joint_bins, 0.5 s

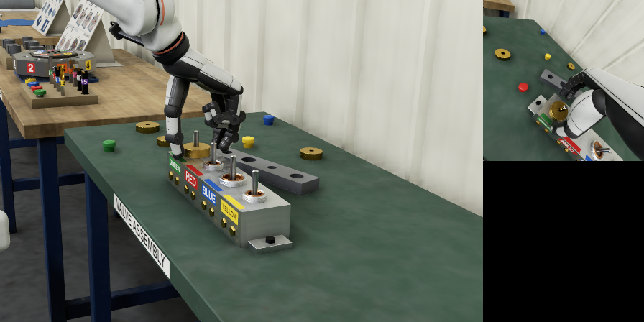R joints 57 2 112 24 55 -86, 438 -367 929, 0 1 -100, 99 -13 0, 74, tips 21 18 177, 34 112 178, 9 113 178, -14 57 94, -30 55 85. Torso joints 378. Base. Camera -371 -1202 1275, 71 64 -31, 68 -73 3

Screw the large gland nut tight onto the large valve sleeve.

129 124 131 127 130 127 105 128 133 128 128 122 128 128 121 128 128 128 128 128 128 128 128 128 128 128
